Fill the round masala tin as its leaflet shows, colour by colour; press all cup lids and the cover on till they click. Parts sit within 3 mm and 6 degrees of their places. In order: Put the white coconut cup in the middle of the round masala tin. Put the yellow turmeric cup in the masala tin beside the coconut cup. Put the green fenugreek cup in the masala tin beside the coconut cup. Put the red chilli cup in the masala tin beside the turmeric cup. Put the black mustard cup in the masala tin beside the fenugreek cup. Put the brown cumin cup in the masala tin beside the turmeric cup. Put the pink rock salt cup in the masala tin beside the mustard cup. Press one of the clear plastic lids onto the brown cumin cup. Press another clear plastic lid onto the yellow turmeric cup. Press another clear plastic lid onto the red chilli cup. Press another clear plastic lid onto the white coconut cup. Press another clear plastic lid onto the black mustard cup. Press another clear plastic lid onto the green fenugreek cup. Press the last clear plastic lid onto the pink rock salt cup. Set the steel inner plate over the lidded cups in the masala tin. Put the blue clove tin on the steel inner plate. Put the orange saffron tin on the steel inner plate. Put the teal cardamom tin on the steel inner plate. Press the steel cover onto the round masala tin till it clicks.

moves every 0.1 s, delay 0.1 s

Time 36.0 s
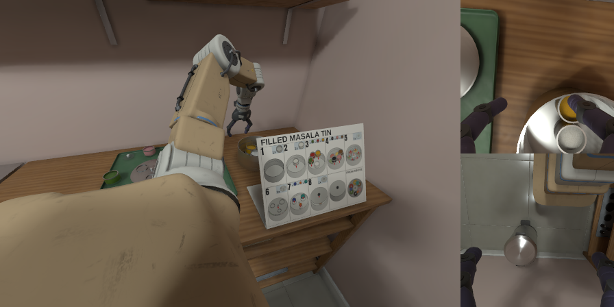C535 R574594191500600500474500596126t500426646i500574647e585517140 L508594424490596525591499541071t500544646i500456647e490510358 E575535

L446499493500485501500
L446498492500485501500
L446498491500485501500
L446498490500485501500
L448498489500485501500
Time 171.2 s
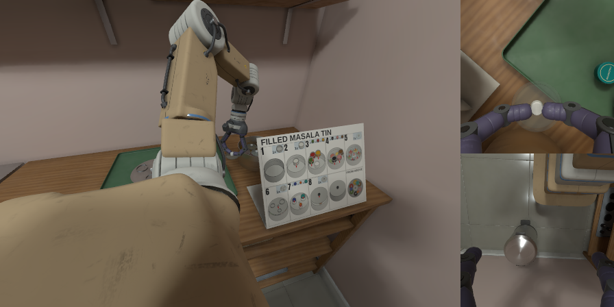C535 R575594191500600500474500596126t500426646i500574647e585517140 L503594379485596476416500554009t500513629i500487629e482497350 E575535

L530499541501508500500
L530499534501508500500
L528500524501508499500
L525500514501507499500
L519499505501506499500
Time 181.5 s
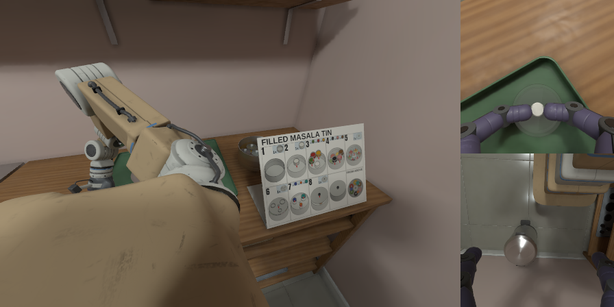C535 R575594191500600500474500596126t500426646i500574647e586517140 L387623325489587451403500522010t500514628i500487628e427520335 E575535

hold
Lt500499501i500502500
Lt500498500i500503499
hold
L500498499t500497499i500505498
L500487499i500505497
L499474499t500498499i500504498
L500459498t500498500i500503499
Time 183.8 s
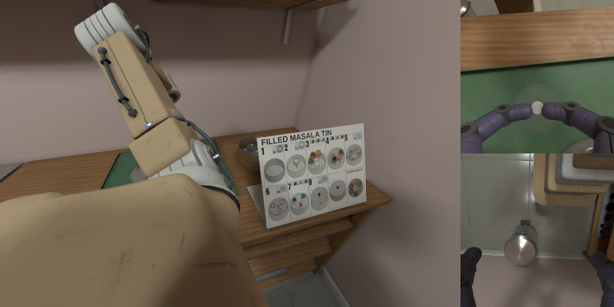C535 R575594191500600500474500597126t500426646i500574647e585517140 L445594354511587451403499476008t500513629i500488630e446500339 E575535

L547499523501488499500
L547499523501488499500i500508496
L548499523501488499500
L548499523500488499500
L548499523500488499500
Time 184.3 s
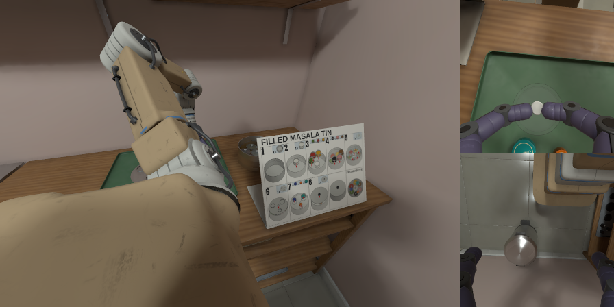C535 R575594191500600500474500596126t500426646i500574647e585517140 L471594367521587455410499456008t500513629i500488630e447506345 E575535

L548499523500488499500
L547498523501489499500
L546498523501489499500
L547499523501488499500
L547499523501488499500
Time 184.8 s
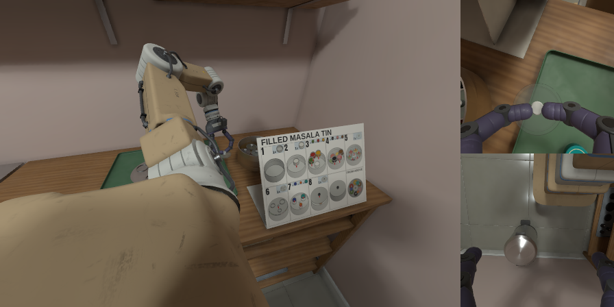C535 R575594191500600500474500596126t500426646i500574647e585517140 L497594380530587460421499439008t500513629i500488630e456514355 E575535

L547498523501488499500
L546498523501489499500
L547499523501489500500
L548499524501488500500
L547498524501488499500
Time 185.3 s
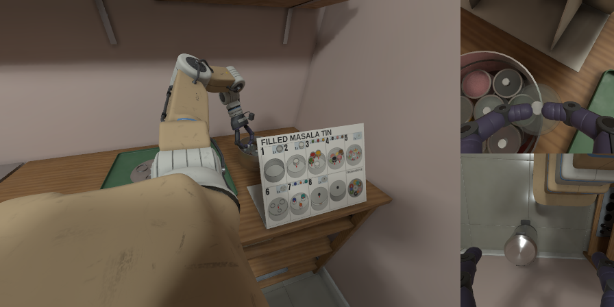C535 R575594191500600500474500596126t500426646i500574647e585517140 L523594393537587467436499424008t500513629i500488630e473519362 E575535

L546498523501488498500
L541498520502490498500
L535498517502491499500
L526498513501493499500
L519498508501495499500
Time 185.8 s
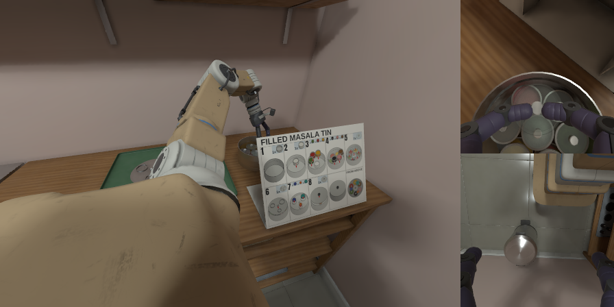C535 R574594191500600500474500596126t500426646i500574647e585517140 L545594404543587475451499413008t500513629i500488630e491523363 E575535

L510499504
Lt500497498i500507496
L499498499t500498499i500505497
Lt500499500i500504498
hold
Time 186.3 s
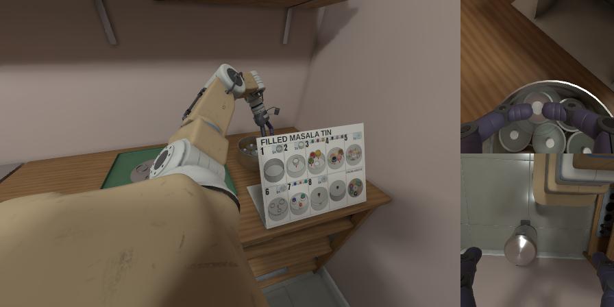C535 R574594191500600500474500596126t500426646i500574647e585517140 L549594406544587477453500412009t500513629i500488630e496525363 E575535

hold
Lt500498499
L498497497
hold
hold
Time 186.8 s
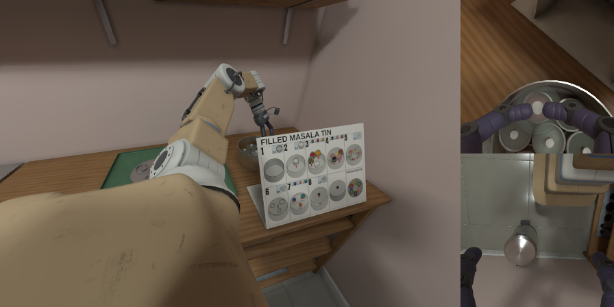C535 R574594191500600500474500597126t500426646i500574647e585517140 L549594406544587477453500412009t500514630i500488630e495525363 E575535

hold
L498507499
L497517500
L497527500
L498532499
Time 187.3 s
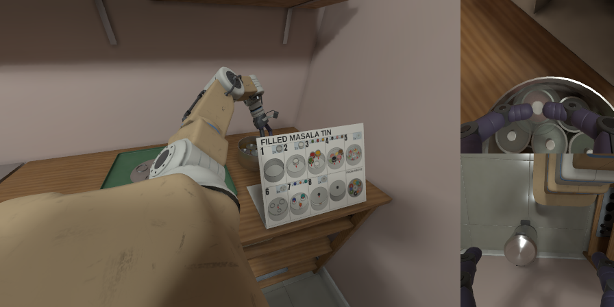C535 R574594191500600500474500596126t500426646i500574647e585517140 L548600406544587477453500412009t500514630i500488630e495527364 E575535

L500530498t500497498
L500523498
L500515498t500496498i500505497
L500509498i500506497
L500508498t500498499i500504498
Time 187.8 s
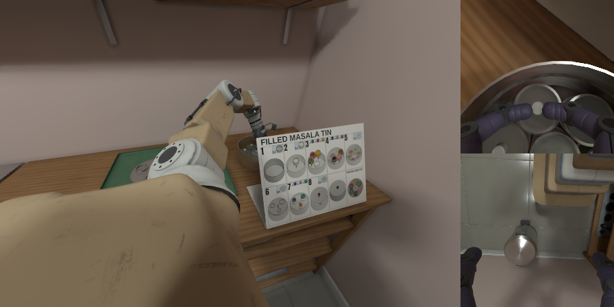C535 R574594191500600500474500596126t500426646i500574647e585517140 L549613406544587477453500412009t500513630i500488630e495535365 E575535

L500508498
L501511498
L501514497t500497500
Lt500496501i500505500
Lt500496501i500506500
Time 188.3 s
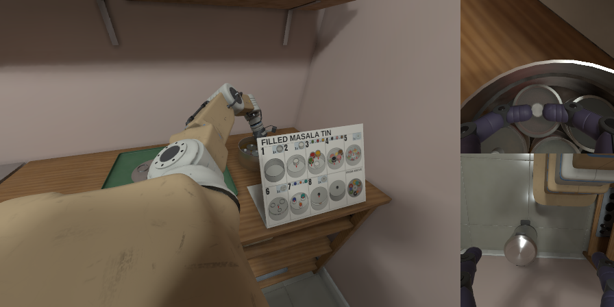C535 R575594192500600500474500596126t500426646i500574647e586517141 L550615407545587477453501412009t500513626i500487627e496538366 E575535

L499507499t500495501i500507500
L498502499
L498500499
L498499499i500507498
L498499499
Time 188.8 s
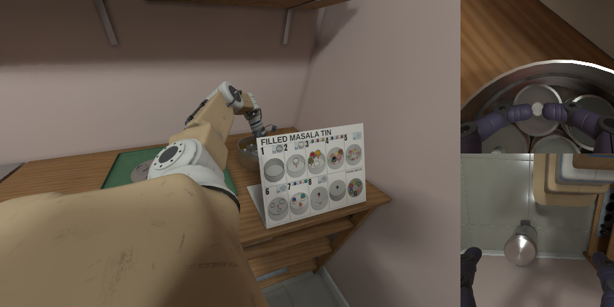C535 R575594191500600500474500597126t500426646i500574647e585517141 L549614406544587477453500412009t500513628i500488629e495536365 E575535

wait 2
Lt500497499i500504498
Lt500500499i500501500
Lt500502500i500498500
Lt500505500i500495500
Lt500506502i500493501
Lt500507502i500492501
Lt500507502i500492502
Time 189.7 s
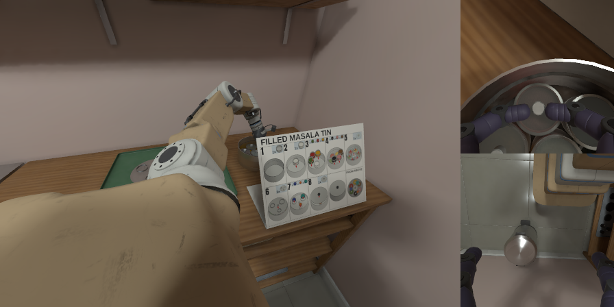C535 R574594191500600500474500596126t500426646i500574647e585517140 L549614406544587477453500412016t500517628i500484629e495536365 E575535

Lt500507502i500493502
Lt500506503
Li500495503
L498494498
L498485498t500501502i500497502
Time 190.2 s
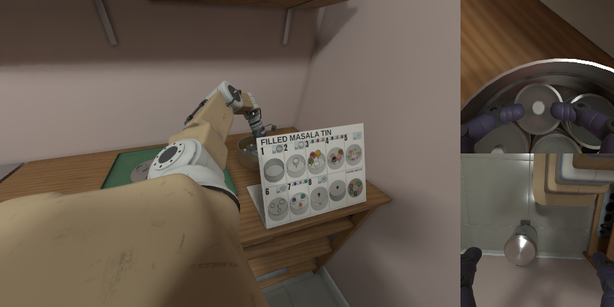C535 R575594191500600500474500597126t500426646i500574647e585517140 L549614406544587477453500412027t500522629i500479630e495536365 E575535

L499472497t500495499i500504498
L500460497t500492497i500509496e498476497
L499459497t500499499i500501499e500477495
L499466498t500499500i500502500
L499479498t500502501i500498502
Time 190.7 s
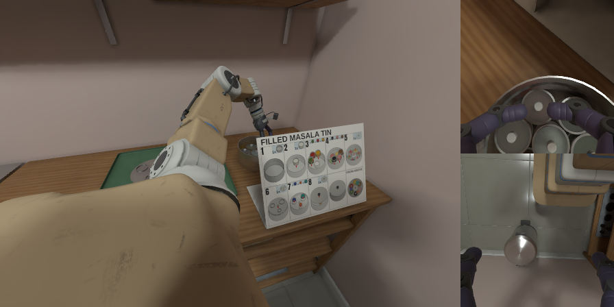C535 R574594191500600500474500596126t500426646i500574647e585517140 L549598406544587477454500411021t500519629i500481629e493526364 E575535

hold
L499496498
Lt500501500
hold
Lt500502502i500498502
Lt500510510i500487511
Lt500530517i500467517
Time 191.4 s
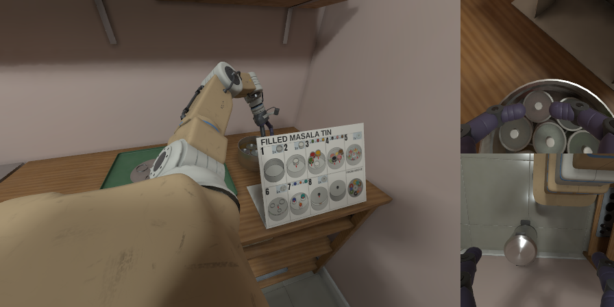C535 R574594191500600500474500596126t500426646i500574647e585517140 L549595406544587477453500412024t500521630i500480631e494524363 E575535

Lt500542515i500458514
Lt500538507i500463506
Lt500522500i500479500
Lt500513498i500487498
hold
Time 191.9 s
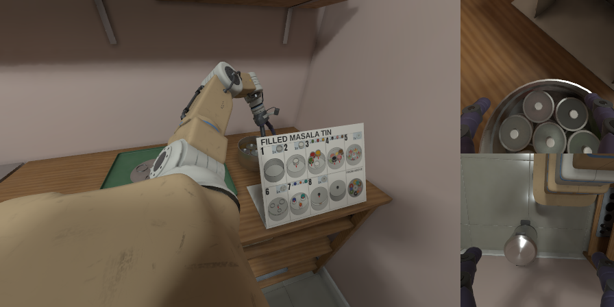C535 R574594191500600500474500596126t500426646i500574647e585517140 L549595406544587477453500412118t500568648i500433648e494524363 E575535

Lt500505499
Lt500500499i500500499
L491497498t500488500i500511500
L480494498501499502500
L466493499502498503500t500489499i500511499
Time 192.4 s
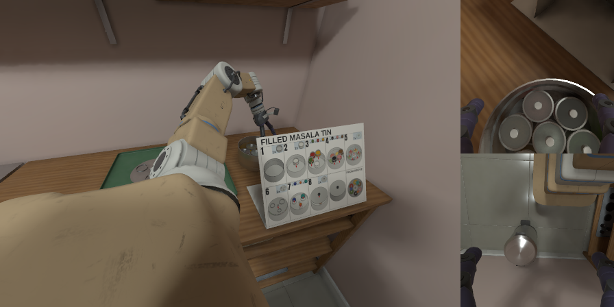C535 R574594191500600500474500596126t500426646i500574647e585517140 L548595406544587477453500412125t500572647i500430647e493524363 E575535

L453494499503497504500t500493499i500510499
L446497498502497505500t500494500i500511500
L443498496502497506500t500494500i500512500
L442498496502497507500t500494500i500512500
L443498495502498507500t500493500i500512500
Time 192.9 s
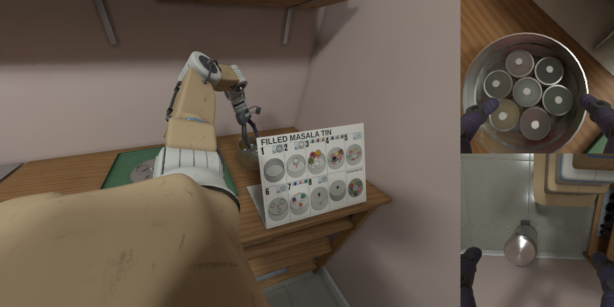C535 R575594191500600500474500596126t500426646i500574647e585517140 L524593407539590483458501409092t500557646i500448647e477518362 E575535

L444498494502498507500t500493500i500512500e473491491
L444498494502497507500t500492500i500512500e473490489
L443498493502497506500t500492500i500512500
L444498492502497506500t500492500i500512500
L444498491502497507500t500492500i500512500
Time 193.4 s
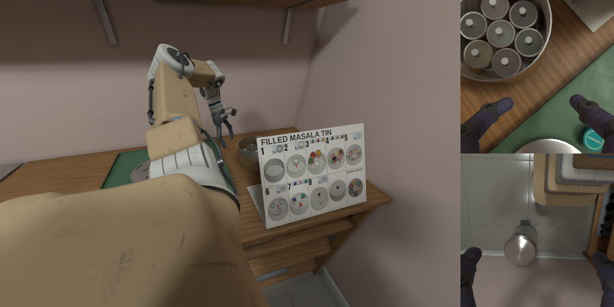C535 R575594191500600500474500597126t500426646i500574647e585517140 L495593405531594488463501407063t500545646i500466647e460514357 E575535

L445498491502497507500t500489500i500511500
L444498490502497507500t500488500i500505500
L446498490501498506500t500488500i500504500
L446498489501497506500t500488500
L446498489502497506500t500497499i500507498
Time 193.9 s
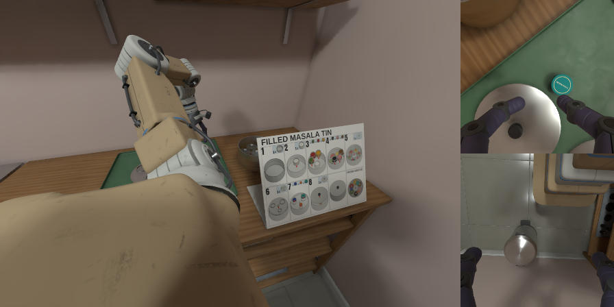C535 R575594191500600500474500596126t500426646i500574647e585517140 L465593401521598493467500405035t500529646i500478647e449510349 E575535

L446498488502497506500t500491497i500516494
L446498487502497506500t500496499i500505499
L446498486501497507500t500490498i500509497e492494489
L447498486501497506500t500501502i500490504
L447500485501497506500i500491503
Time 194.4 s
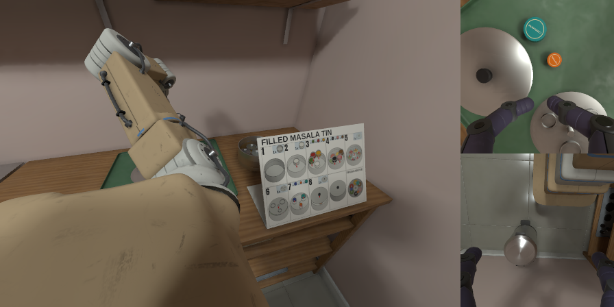C535 R575594191500600500474500596126t500426646i500574647e585517140 L437593395511599497473500404013t500518644i500489644e441508342 E575535

L448502485502498506500
L454506486501498506500
L460511487501498505500
L472515490501498504500
L485515494
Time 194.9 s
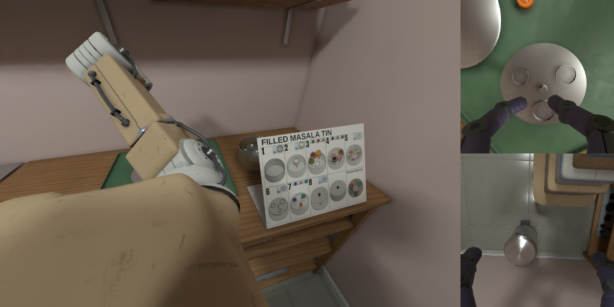C535 R575594191500600500474500596126t500426646i500574647e586517140 L411597388502600500477500403024t500521646i500480647e435511338 E575535

L493510497
L498504499
L500500499
hold
hold
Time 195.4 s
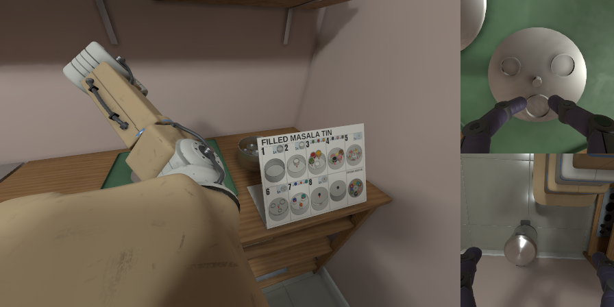C535 R575594191500600500474500596126t500426646i500574647e586517140 L407602387500600500478500402024t500521646i500480647e433514338 E575535

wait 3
L500499499
hold
hold
L499500499
L500508499
L500517499
L500526499
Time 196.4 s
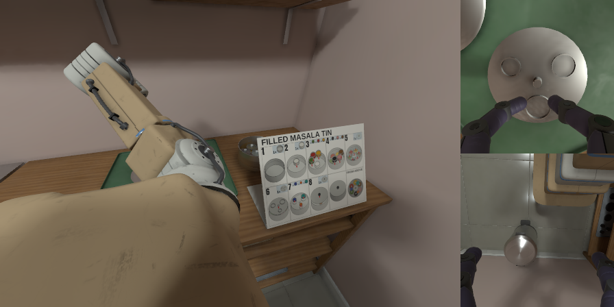C535 R575594191500600500474500596126t500426646i500574647e586517140 L407603387500600500478500402024t500521646i500480647e433515338 E575535

L499530499
L499526499
L500520499t500498499i500502499
L500512498t500495499i500507498
L499506499t500499500i500501500
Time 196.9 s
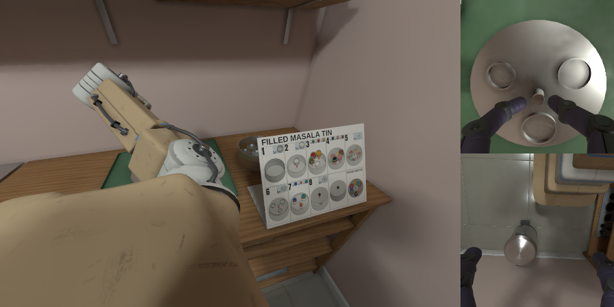C535 R575594191500600500474500596126t500426646i500574647e586517140 L407617387500600500478500402023t500520646i500480647e430523340 E575535

Lt500496499i500506498
Lt500502501i500498501
hold
Lt500501500i500502501
hold
Li500505500
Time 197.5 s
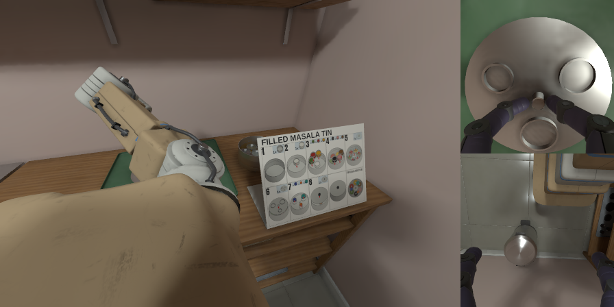C535 R575594191500600500474500597126t500426646i500574647e586517140 L407619387500600500478500402019t500519646i500483646e430525340 E575535

Li500505500
Lt500501500i500505500
Lt500498499i500504498
Lt500491497i500513494
Lt500488496i500516492
hold
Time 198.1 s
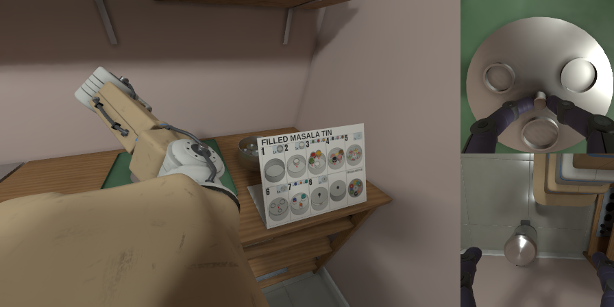C535 R575594191500600500474500596126t500426646i500574647e586517140 L407619387500600500478500402011t500517645i500489646e430525340 E575535

Lt500488496i500517492
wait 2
L500486498
L500472498
L500459498
L502451500500501500500t500487495i500519491
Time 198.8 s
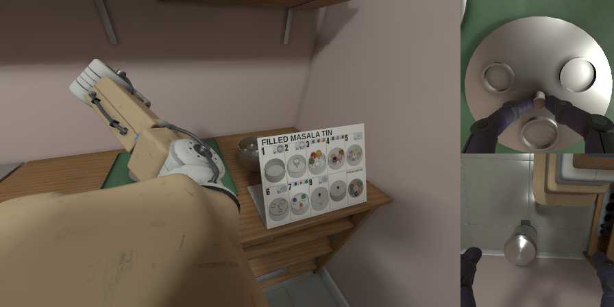C535 R575594191500600500474500597126t500426646i500574647e586517140 L407612387500600500478500402010t500516645i500489646e430521339 E575535

L510450504500504500500t500485494i500522489
L520455510500508500500t500483492i500525487
L532473516500513499500t500482491i500527485
L542487520500517499500t500481491i500528484
L547496521500518500500
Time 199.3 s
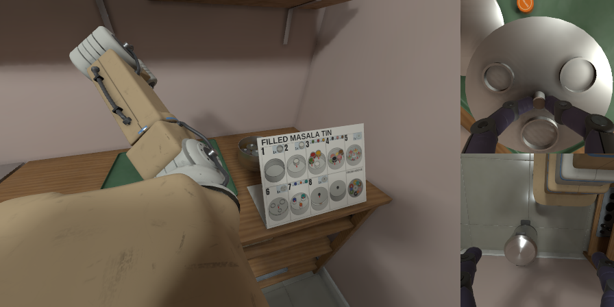C535 R575594191500600500474500597126t500426646i500574647e586517140 L418592393500600500464500407009t500515645i500489646e438508339 E575535

L548498520500518500500e523494514
L548498518500518499500e524495514
L550499516500518499500
L550499515500518499500
L549498514500518499500
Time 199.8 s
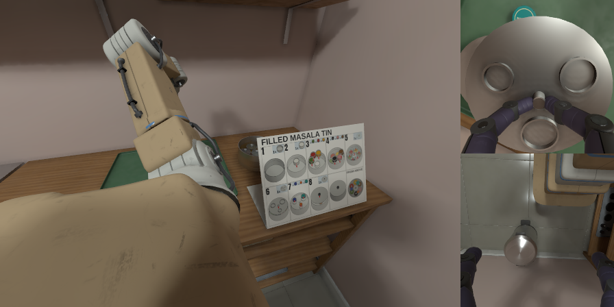C535 R575594191500600500474500597126t500426646i500574647e585517140 L444592403499600500435499424009t500515645i500489646e450505346 E575535

L550498512501518499500
L551498511501518499500
L550498509500517500500
L551498508500517500500
L552498506500518499500
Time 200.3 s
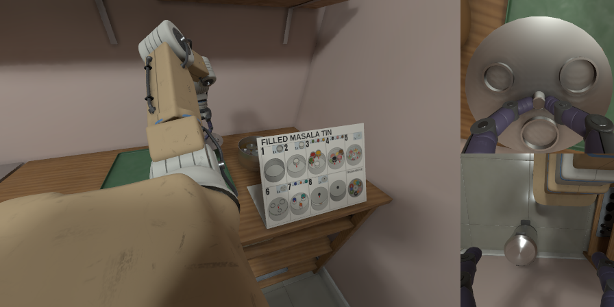C535 R575594191500600500474500597126t500426646i500574647e585517140 L472592410499600500414499449009t500515645i500489646e464504352 E575535

L550498504500517499500
L551498503500517499500
L552497502501518499500
L552497500501518499500
L551498498500517499500
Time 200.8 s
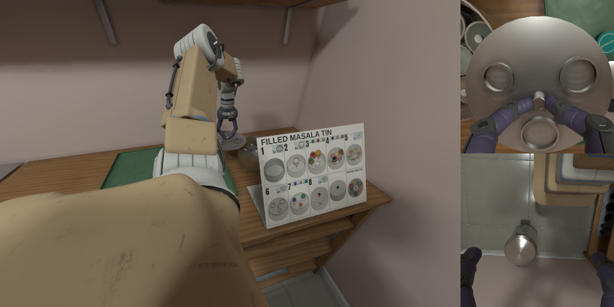C535 R575594191500600500474500596126t500426646i500574647e585517140 L500592412499600500402499480009t500515645i500489646e482505356 E575535

L552498497500518499500
L552498496500518499500
L546497495500516499500
L538497494501513499500
L528497495501510499500
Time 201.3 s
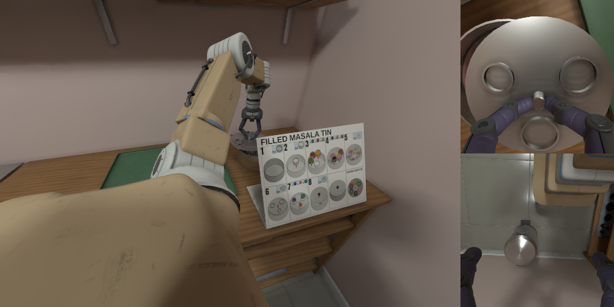C535 R574594191500600500474500596126t500426646i500574647e585517140 L526592411499600500401499511009t500515645i500489646e500508355 E575535

L519497496500507499500
L509498497500504499500
hold
hold
L499497499
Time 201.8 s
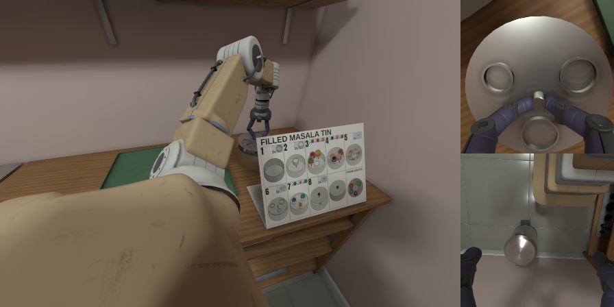C535 R574594191500600500474500596126t500426646i500574647e585517140 L533592410500600500402500520009t500515645i500489646e506510354 E575535

hold
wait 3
L498497498
hold
hold
hold
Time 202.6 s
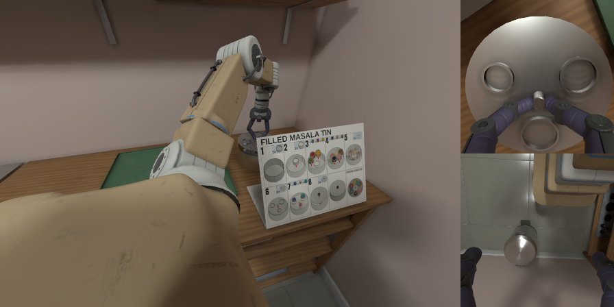C535 R574594191500600500474500596126t500426646i500574647e585517140 L533592410500600500402500520009t500515645i500489646e505510354 E575535

L500502498
L501506497
L501511497
L501514498
L500516498
